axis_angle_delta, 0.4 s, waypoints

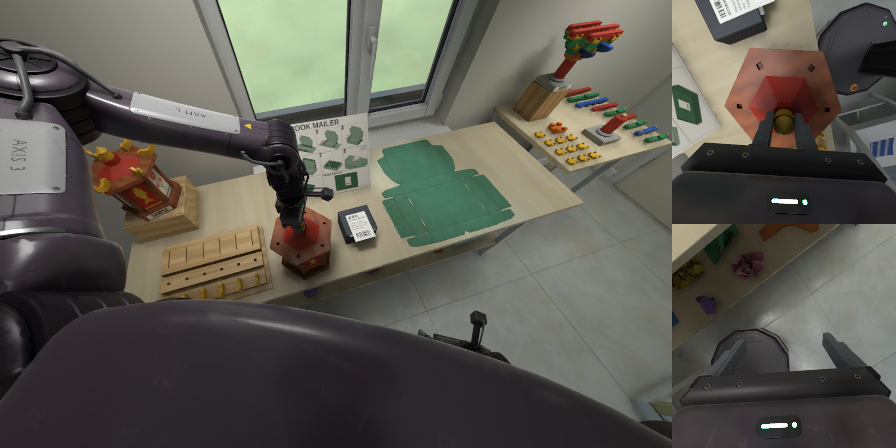R 230 -260 88, 34 0 -94, 0 -100 0, 110. L 427 193 209, 0 0 -100, -99 -13 0, 28. Base. Camera 119 15 772, 51 11 -85, 22 -98 0

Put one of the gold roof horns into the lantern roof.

right position: 0.0 0.0 0.0
left position: 0.0 0.0 -0.1; rotation: -0.15 0.86 -0.48 0.1; gripper: 4.4
base: 0.0 0.0 0.0
